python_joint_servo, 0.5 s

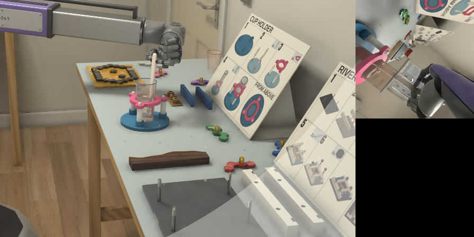R joints 4 87 262 -89 -92 4, 733 -279 189, -69 -73 -2, 73 -69 0, 0, tips 19 36 104, 20 58 104, 7 33 70, -8 29 64, -17 30 57. Torso joints 600. Base. Camera 817 -1889 659, 0 93 -37, 100 2 4
arm.servo_j([0.078, 1.515, 0.262, -1.554, -1.603, 0.068])
arm.gripper.move(0.000)
arm.move_thumb(0.019, 0.036, 0.104)
arm.move_index(0.020, 0.058, 0.104)
arm.move_middle(0.007, 0.033, 0.070)
arm.move_ring(-0.008, 0.029, 0.064)
arm.move_little(-0.017, 0.030, 0.057)
torso.move(0.600)
base.move(0.000, 0.000, 0.000)

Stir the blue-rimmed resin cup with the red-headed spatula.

arm.servo_j([0.118, 1.512, 0.229, -1.556, -1.565, 0.070])
arm.move_thumb(0.018, 0.039, 0.101)
arm.move_index(0.021, 0.052, 0.101)
arm.move_ring(-0.008, 0.029, 0.062)
arm.move_little(-0.017, 0.031, 0.058)
